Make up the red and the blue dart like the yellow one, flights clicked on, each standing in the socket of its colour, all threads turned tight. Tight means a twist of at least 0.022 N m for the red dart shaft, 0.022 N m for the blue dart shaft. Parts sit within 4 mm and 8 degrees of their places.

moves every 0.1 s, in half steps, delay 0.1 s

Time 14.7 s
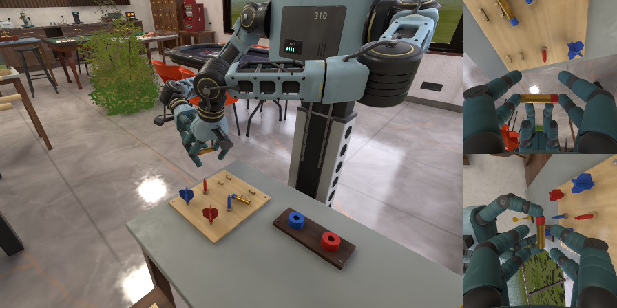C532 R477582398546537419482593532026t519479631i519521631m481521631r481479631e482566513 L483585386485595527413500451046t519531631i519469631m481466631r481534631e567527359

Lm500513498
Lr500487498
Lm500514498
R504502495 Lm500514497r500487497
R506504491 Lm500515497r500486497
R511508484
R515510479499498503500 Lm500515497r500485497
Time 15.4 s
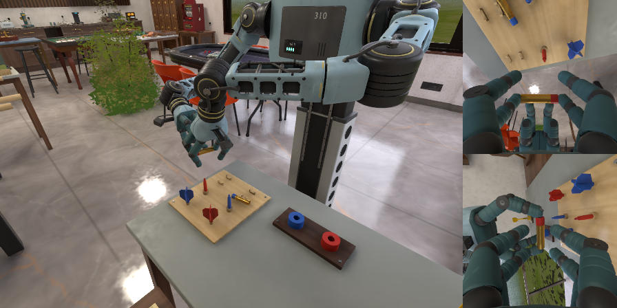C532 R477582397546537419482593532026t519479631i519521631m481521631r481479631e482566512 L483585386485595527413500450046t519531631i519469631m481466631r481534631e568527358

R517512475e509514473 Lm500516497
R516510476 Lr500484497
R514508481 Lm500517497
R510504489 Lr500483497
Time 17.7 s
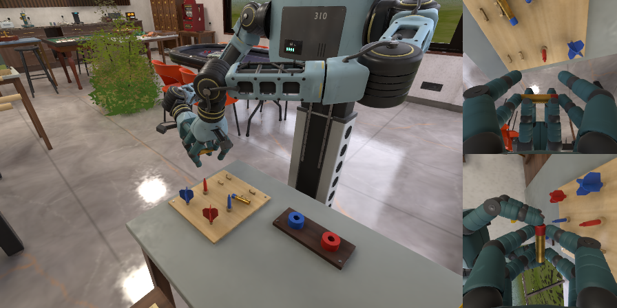C532 R480585392547537420481593531008t519488631i519513630m481513630r481488630e484569507 L483585386485595527413500451046t519531631i519469631m481467631r481533631e568527358

Lm500525494
Lr500475493
Lr500474493
Lm500526493
hold
Lt500507500i500494500m500520495r500480495
Lt500508500i500492500m500518496r500482495
Lm500517496r500483496
Lm500516497r500484496
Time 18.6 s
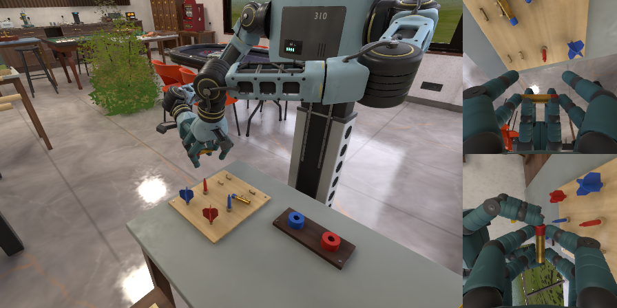C532 R480585392547537420481593531008t519489631i519513630m481512630r481488630e484569507 L483585386485595527413500450058t519537631i519464631m481467631r481533631e568527358

Lm500515497r500485496
Lm500514497r500486497
Lm500513497r500487497
Lm500511497
L503496498m500510498r500488498
L508492490r500489498
L514488481m500509499r500491498e514488489
L524480466502494499500m500508499
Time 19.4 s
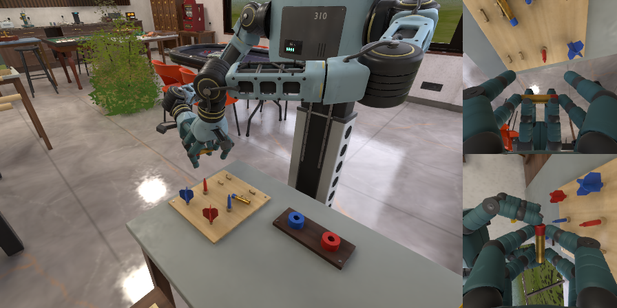C532 R480585392547537420481593531008t519489631i519513630m481512630r481488630e484569507 L484585385485595527413500450062t519539631i519461631m481466631r481533631e568527358

R502496503501502497500 L528476458502486496500m500505499r500495499
R496492512507506489500 L522478464502462489500m500501500r500498500
R488486526514512474500 L513488483503438479500m500492501r500508502
R474476552528522451500 L501498502505414473500m500489501r500511502
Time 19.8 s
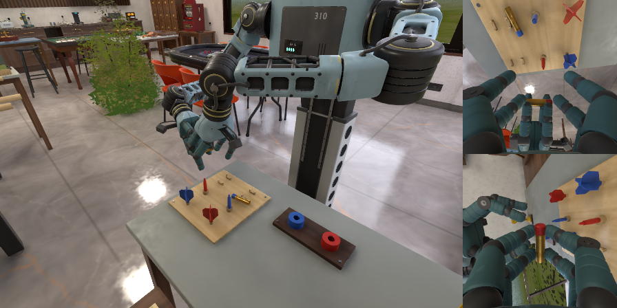C532 R480585393547537420485593534008t519489631i519513630m481512630r481488630e484568507 L487581379485595526420503440062t519539631i519461631m481472630r481528630e572525355

R460466575539532430500 L492506514504400469500m500490501r500510501e478490514
R451458590548538415500 L490508521504392469500e469488518
R448454597554542409500 L488508522502388470500
R448454597554542406500 L490510521502386473500
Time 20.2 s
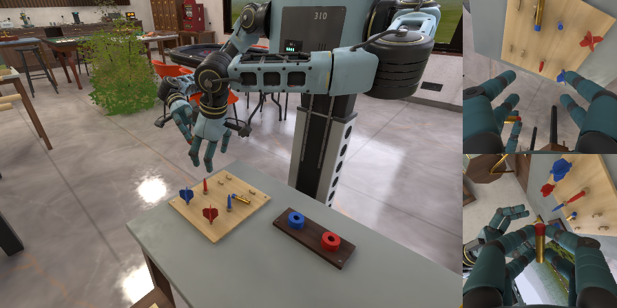C532 R473579405546536419528580552008t519489631i519513630m481512630r481488630e482564517 L486582381488597520468515407062t519539631i519461631m481462631r481538631e569523357

R451456590550540411500 L490510521501386476500r500501500
R461464572541532427500 L490510521499386477500
R472472553531524447500 L490510521501386478500e468496525
R486484530518512469500 L490510521499386479500
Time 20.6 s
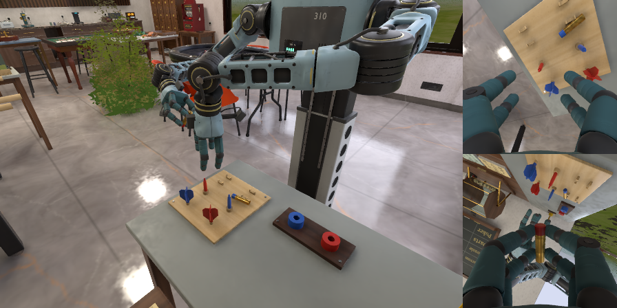C532 R464573419546536419571540558008t519489631i519513630m481512630r481488630e479555529 L484584384492599514535515408062t519539631i519461631m481461631r481539631e564523360

R495492515 L488510519497384483500
L490510518495384484500
R503498501500500500500 L488508519494384487500
L490510521494384487500e468496532
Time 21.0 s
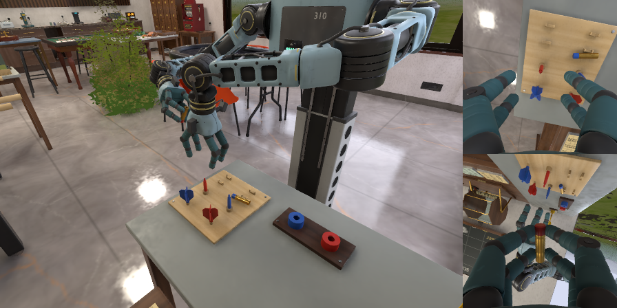C532 R463571422546537419577529557008t519489631i519513630m481512630r481488630e478552532 L482586387496600507586507450062t519539631i519461631m481461631r481539631e559522365

L490512521494388490500
L493526519493402493500
L495542515494422494500
L498550508496450498500
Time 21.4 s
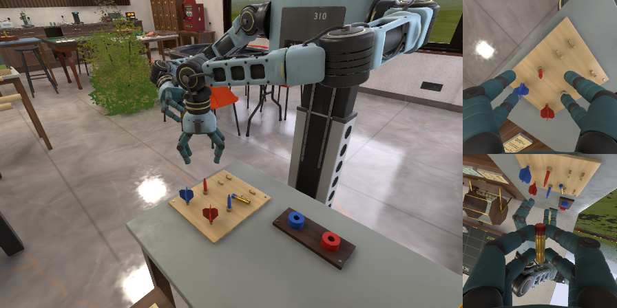C532 R463571422546537419577530557008t519489631i519513630m481512630r481488630e478552532 L480589391499600501599501510062t519539631i519461631m481461631r481539631e554522370

L499546503
L503530501498492501500
L503514501
hold
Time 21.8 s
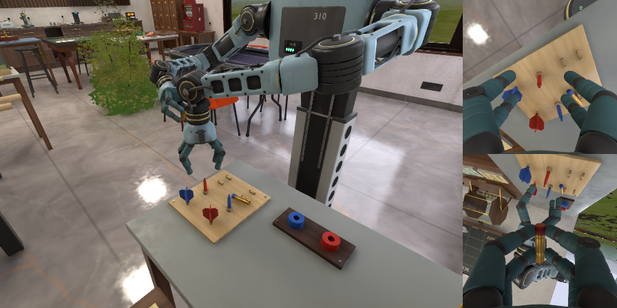C532 R463571422546537419577530557008t519489631i519513630m481512630r481488630e478552532 L479597391500600500596500526062t519539631i519461631m481461631r481539631e552526373

L503500501
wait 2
L504502500t500488500i500512500m500512500r500488500
L503504501
L503508501t500488500i500512500m500512500r500488500
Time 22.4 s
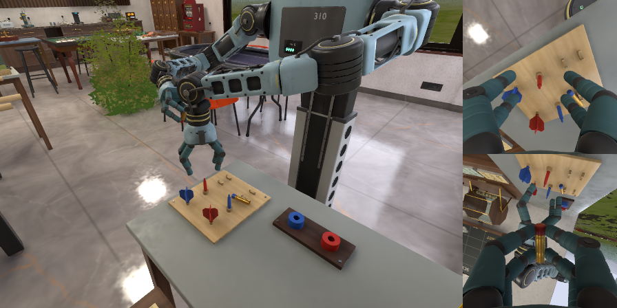C532 R463571422546537419577530557008t519489631i519513630m481512630r481488630e478552532 L479597391500600500597500526061t519539631i519461631m481462631r481538631e552527373

L503510501t500488500i500512500m500512500r500488500
L503514501t500496500i500504500m500503500r500497500
L501516502t500495499i500508498m500508498r500493498
L501516502t500495500i500505500m500505500r500495500
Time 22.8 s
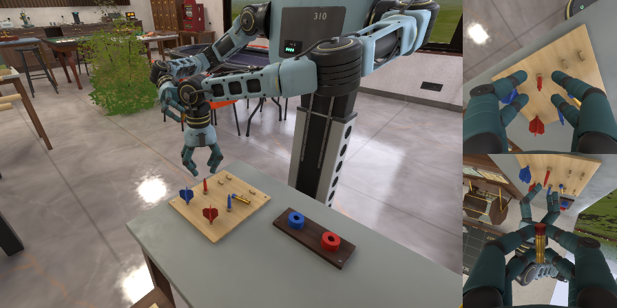C532 R463571422546537419577530557008t519489631i519513630m481512630r481488630e478552532 L479599391500600500597500526029t519522631i519477631m481477631r481523631e552528374

L501518502i500505500m500505500
L503522501m500503501r500497501
L503528501t500497499i500505499m500505499r500496499
L503532501t500500499i500501500m500501500r500498500
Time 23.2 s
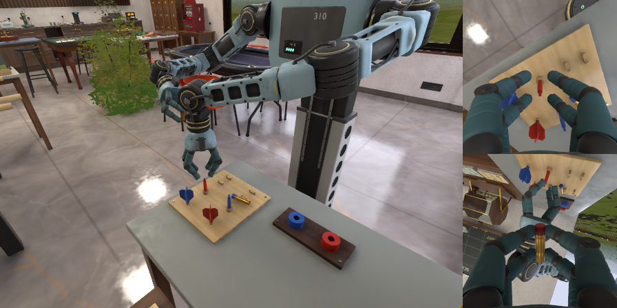C532 R463571422546537419577530557008t519489631i519513630m481512630r481488630e478552532 L479602392500600500597500526020t519517631i519481631m481481631r481519631e552529375

L503534501t500501500r500499500
L503530501
L503522501
hold
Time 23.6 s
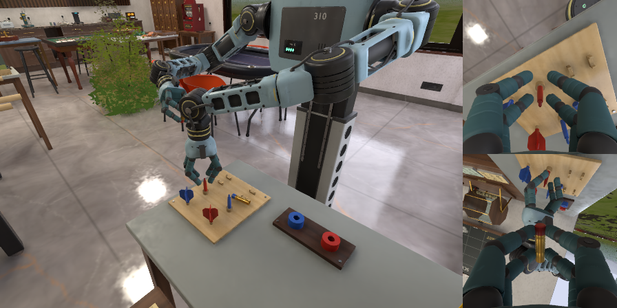C532 R463571422546537419577530557008t519489631i519513630m481512630r481488630e478552532 L479608392500600500597500526018t519517631i519483631m481483631r481517631e551532377

hold
hold
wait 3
L504498500
hold
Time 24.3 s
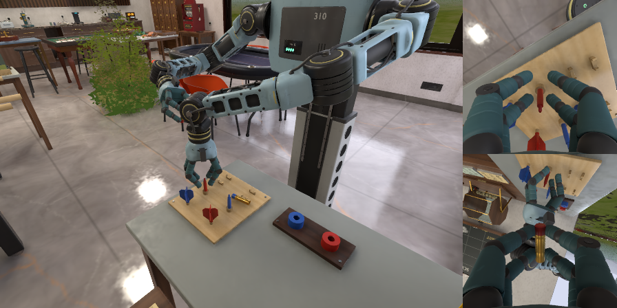C532 R463571422546537419577530557008t519489631i519513630m481512630r481488630e478552532 L479610392500600500597500526018t519517631i519483631m481483631r481517631e551533377

hold
hold
Lt500495500i500505500m500505500r500495500
hold
Lt500495500m500505500r500495500
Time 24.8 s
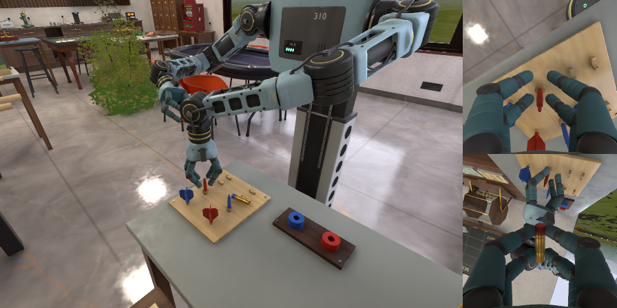C532 R463571422546537419577530557008t519489631i519513630m481512630r481488630e478552532 L479610392500600500597500526014t519515631i519485631m481485631r481515631e552533377

Lt500495500i500505500m500505500r500495500
Lt500495500i500505500m500505500r500495500
Lt500495500i500505500m500500499r500500499
Lt500495500i500505500m500500499r500500499
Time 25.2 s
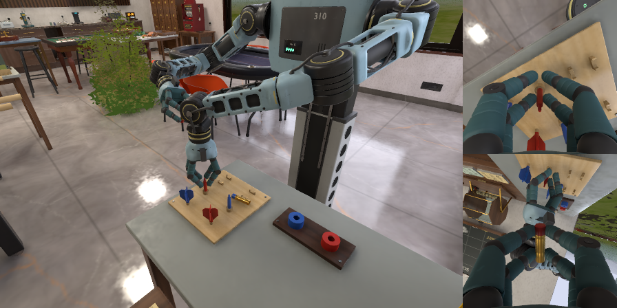C532 R463571422546537419577530557008t519489631i519513630m481512630r481488630e478552532 L479609392500600500597500526002t519509631i519491631m481488632r481512632e552533377

Lt500496500i500505500
L503498501t500498499i500504498m500507498r500493498
L503490501
L504478500501496502500m500507498r500493498
L505452497502482503500e509474477
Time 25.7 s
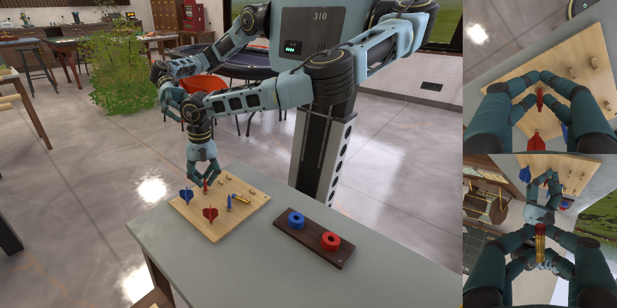C532 R463571422546537419577530557008t519489631i519513630m481512630r481488630e478552532 L479610392500600500597500526000t519506631i519493631m481489631r481511631e551533377

L505428497505462508500t500498499e516462462
L508400495509436514500
R503498498 L511382495513412518500
R507500493 L512370493519398519500
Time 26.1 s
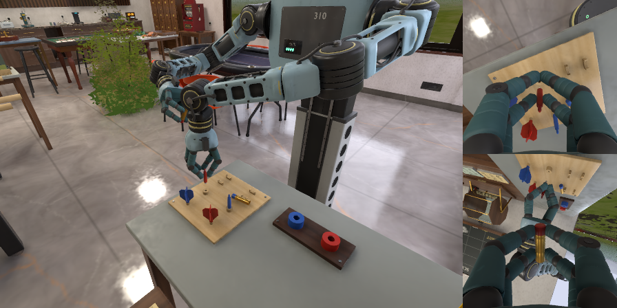C532 R463571422546537419577530557008t519489631i519513630m481512630r481488630e478552532 L479601391497600501592502538000t519506631i519493630m481489631r481511631e554528371

R514506484 L514368491523390518500
R521512470 L515382490528388518500e553464450
R529518456 L519400488532388517500e554472454
R535524443 L524430485536390515500e560488457
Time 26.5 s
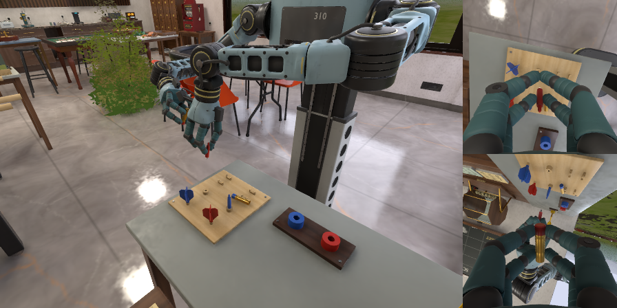C532 R464572420546537419576530557008t519489631i519513630m481512630r481488630e478553530 L480577390482598506548503588000t519506631i519493630m481489631r481511631e563520361

R539528438 L528454480540392515500e564504459
R539526435 L529470479544392513500e565512464
R540526437 L529480479548396512500e565518468
R540526437500502500500 L525488484544410510500
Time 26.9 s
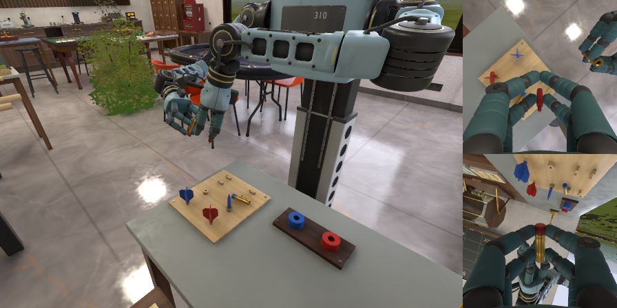C532 R470577409546537419576530557008t519489631i519513630m481512630r481488630e478558523 L484568387467594511487484598000t519506631i519493630m481489631r481511631e574519353

R540528437 L518496487538428507500
R540526439 L509504492525452506500
R536524444 L501510497514474503500
R529520456
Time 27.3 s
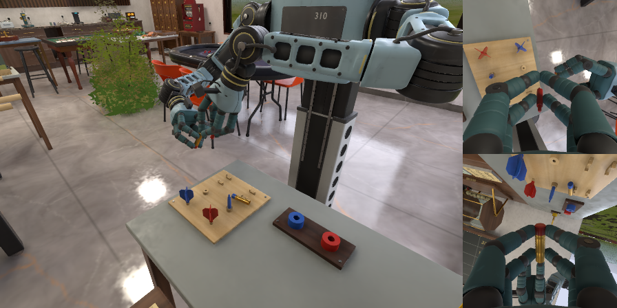C532 R476582398546536419577529557008t519489631i519513630m481512630r481488630e479563515 L487566385456589514447462576000t519506631i519493630m481489631r481511631e582523350

R520514468
R513506483
hold
hold
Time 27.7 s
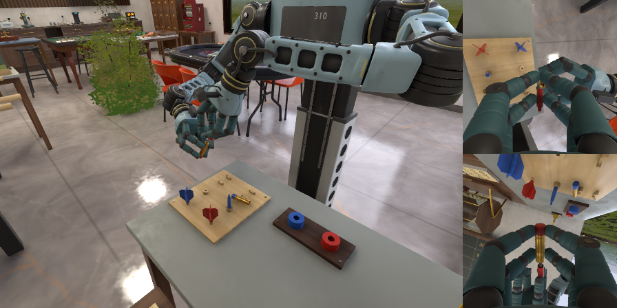C532 R480585392546536419577529557008t519489631i519513630m481512630r481488630e479565509 L486568385455588514444460572000t519506631i519493630m481489631r481511631e583524350

hold
L499504503502500499500
Rt500515493r500523487 L496508505
L492512505501502497500
L492512505501502497500
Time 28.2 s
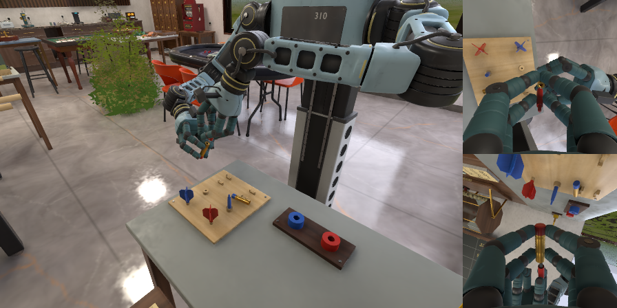C532 R480585391546536419577529557008t519489631i519513630m481512630r481488630e479565509 L486568385455588515444460572000t519506631i519493630m481489631r481511631e582524350

L493510504
L496508505498504501500
L497502507487528506500
L498498511471558511500
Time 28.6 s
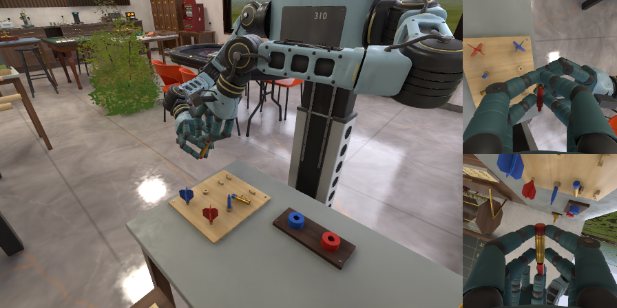C532 R480585392546537419577529557008t519489631i519512630m481512630r481489630e479565509 L484570385457589516444460573000t519506631i519493630m481489631r481511631e580525351

L498496515456588516500e489486502
L498496520446608520500e491482501
L502496522442620520500e491480501
L505498523440624521500e491482501
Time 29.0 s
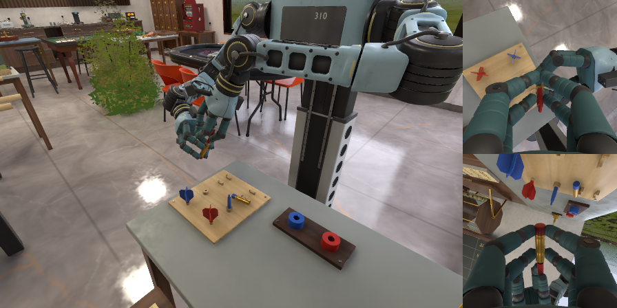C532 R480585392546537419577530557008t519489631i519512630m481513630r481489630e479565509 L483570388456589515483475595000t519506631i519493630m481489631r481511631e579523351

L509500522438624522500
L513502520438624522500
L515504516438624522500
L519506514438624522500
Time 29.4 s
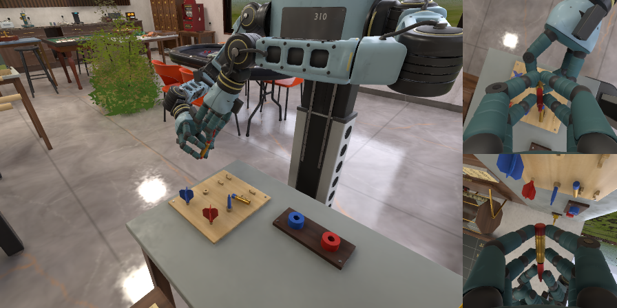C532 R480585392546537419577530557008t519489631i519512630m481513630r481489630e479565509 L484569391456589516546507589000t519506631i519493630m481489631r481511631e578520351

L521508510438624522500e507484496
L521508508438624522500
L523510502439624520500
L521510496439624520500
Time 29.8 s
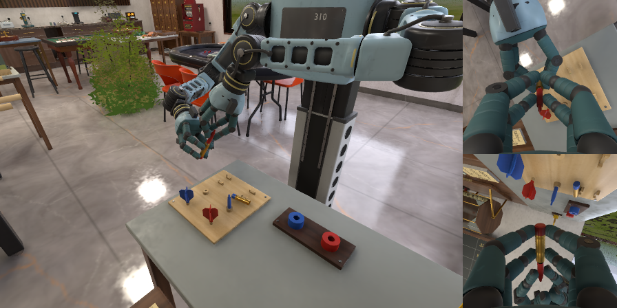C532 R480585391546537419577530557008t519489631i519512630m481513630r481489630e479565509 L487571393456588516589541519000t519506631i519493630m481489631r481511631e580518350

L519510493439626520500
L517510489438626522500e511486495
L515510486438626522500
L513508483438624522500
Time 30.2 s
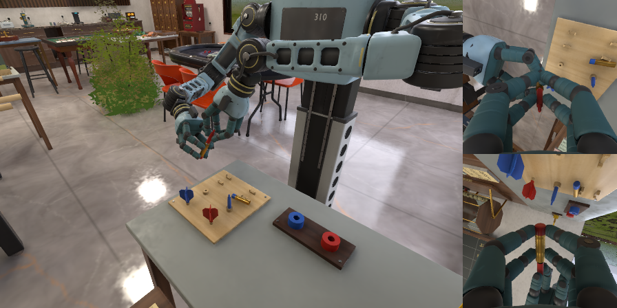C532 R480585391546537419577529557008t519489630i519513630m481512630r481489630e479565509 L490572392456589516568544441000t519506631i519493630m481489631r481511631e582517349

L509506480437624521500
L503504479437624521500
L499504479437624521500e502486499
L496502479438624522500
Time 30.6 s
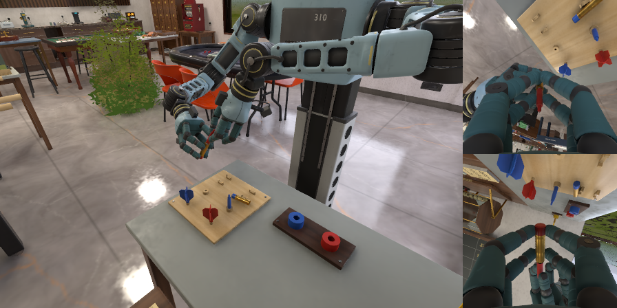C532 R480585391546537419577529557008t519489630i519513630m481512630r481488630e479566509 L492573390456588516512524404000t519506631i519493630m481489631r481511631e585515348

L493500481438624522500
L489498483438624522500
L485494488437624521500
L484492489438622522500e483492506
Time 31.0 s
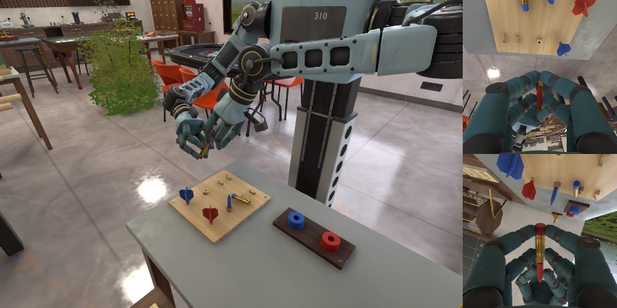C532 R480585391546537419577529557008t519489631i519513630m481512630r481489630e479565509 L490574386456589516436482425000t519506631i519493630m481489631r481511631e585513348

L484492494444612519500e481492507
L486494497452596518500e483492506
L491496501467564511500
hold
